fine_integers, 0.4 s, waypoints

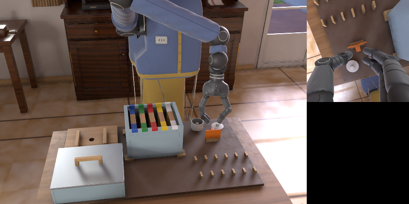R 714 106 106, 24 -5 -97, -35 -94 -3, 29, tips 0 -27 176, 15 25 178, -15 25 178. Base. Camera 1803 -281 893, -84 9 -53, 11 99 -1
71393,10580,10642,30590,-5525,3838,2919,0,-2695,17640,1517,2464,17768,-1517,2484,17773,0,0,0

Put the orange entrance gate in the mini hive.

71768,10415,8328,30650,-5379,3780,2315,0,-2358,17638,1517,2381,17758,-1517,2338,17871,-4,-10,-8
